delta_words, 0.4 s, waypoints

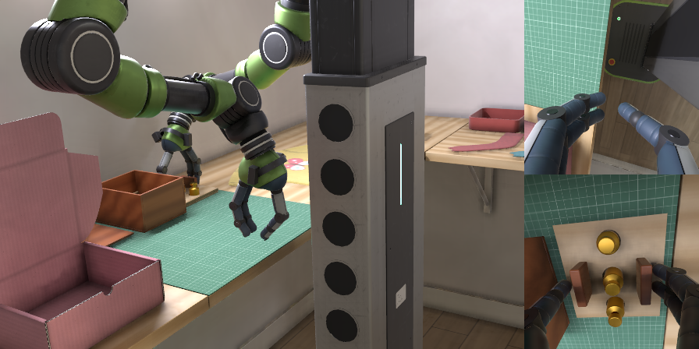R -245 515 1677, -3 100 -5, 55 6 83, 99, tips 0 -59 146, 12 58 147, -12 57 147. L -35 453 1162, -15 99 9, 86 17 -49, 16, tips 0 17 146, 12 -16 147, -12 -16 147. Base. Camera 551, -2 29 96, 100 6 0

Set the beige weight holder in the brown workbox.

R right 0 tipaway 0 close 10t500505500i500495500m500493500 L right 0 open 1t500500500i500500500m500500500 B500500500
